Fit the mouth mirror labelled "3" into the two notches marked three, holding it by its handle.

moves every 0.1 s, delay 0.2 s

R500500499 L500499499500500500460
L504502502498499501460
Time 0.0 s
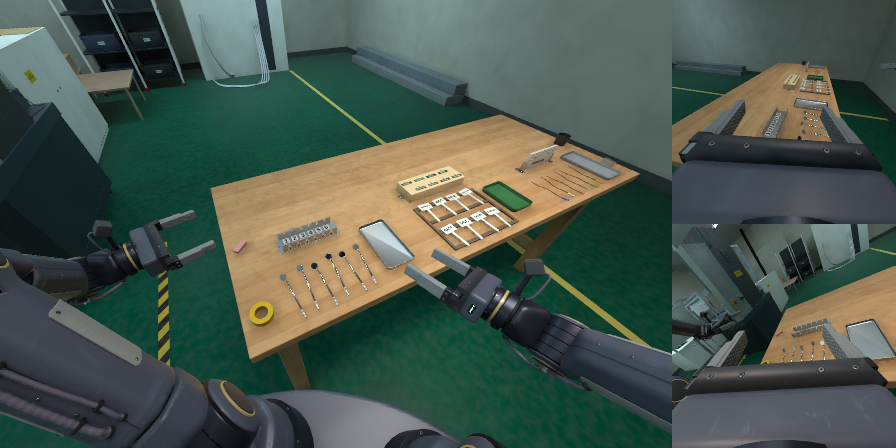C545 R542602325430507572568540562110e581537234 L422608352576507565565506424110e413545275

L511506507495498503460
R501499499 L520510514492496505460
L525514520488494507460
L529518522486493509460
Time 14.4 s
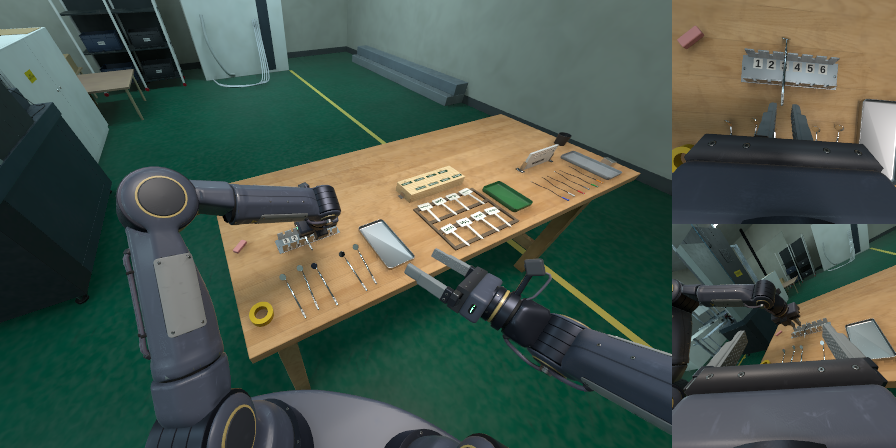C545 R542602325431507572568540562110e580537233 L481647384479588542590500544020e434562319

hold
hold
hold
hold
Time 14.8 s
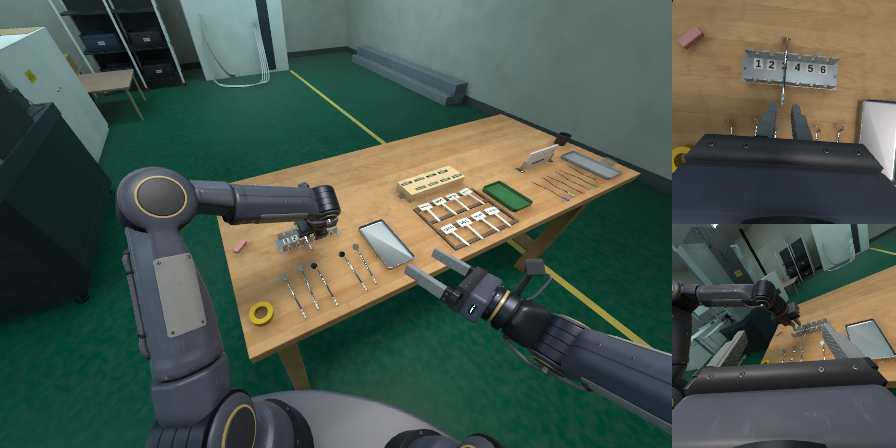C545 R542602325431507572568540562110e580537233 L480647384479588542590500544020e434562319

done
